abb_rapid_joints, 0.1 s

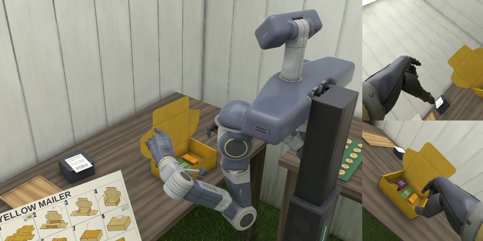R joints 6 -22 -19 139 -1 -64 -7, 365 -113 993, 29 9 -95, 92 25 31, 28, tips 15 17 124, 15 76 125, 6 44 74, -10 40 66, -22 39 59. L joints 35 -3 34 130 100 -93 -62, 346 265 1149, 78 -32 -53, -41 39 -83, 72, tips 15 12 123, 15 -106 123, 6 -44 75, -10 -40 66, -21 -39 60. Torso joints 648. Base. Camera -443 1081 1904, 56 -67 -50, -77 -64 0
T_ROB_R: MoveAbsJ [5.7,-21.7,-18.5,139.0,-0.9,-63.7,-7.1], vmax, fine, tool0;
T_ROB_R: g_MoveTo 27.6;
T_ROB_R: Set_thumb [14.6,17.1,124.2];
T_ROB_R: Set_index [15.2,75.8,125.1];
T_ROB_R: Set_middle [6.3,43.5,74.0];
T_ROB_R: Set_ring [-9.8,40.1,65.9];
T_ROB_R: Set_little [-21.7,39.4,59.1];
T_ROB_L: MoveAbsJ [35.0,-3.2,33.9,130.1,99.6,-92.8,-61.9], vmax, fine, tool0;
T_ROB_L: g_MoveTo 72.1;
T_ROB_L: Set_thumb [14.7,12.3,123.0];
T_ROB_L: Set_index [15.1,-106.0,123.3];
T_ROB_L: Set_middle [6.1,-43.8,74.7];
T_ROB_L: Set_ring [-9.7,-40.0,66.1];
T_ROB_L: Set_little [-21.0,-38.6,60.3];
Set_torso [648.1];
Set_base [0.0,0.0,0.0];

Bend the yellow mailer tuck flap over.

T_ROB_R: MoveAbsJ [5.7,-21.3,-18.8,138.8,-1.3,-63.9,-6.8], vmax, fine, tool0;
T_ROB_R: g_MoveTo 28.0;
T_ROB_R: Set_thumb [14.7,17.3,124.3];
T_ROB_R: Set_middle [6.3,43.6,74.1];
T_ROB_R: Set_ring [-9.9,39.7,65.8];
T_ROB_R: Set_little [-21.5,39.3,58.7];
T_ROB_L: MoveAbsJ [34.9,-3.0,33.8,129.8,99.4,-92.9,-61.9], vmax, fine, tool0;
T_ROB_L: Set_thumb [14.9,11.4,123.4];
T_ROB_L: Set_index [15.3,-105.3,123.7];
T_ROB_L: Set_middle [6.2,-43.4,75.0];
T_ROB_L: Set_ring [-9.6,-40.1,66.7];
T_ROB_L: Set_little [-20.8,-38.5,60.6];
Set_base [-20.6,-22.4,-1.1];
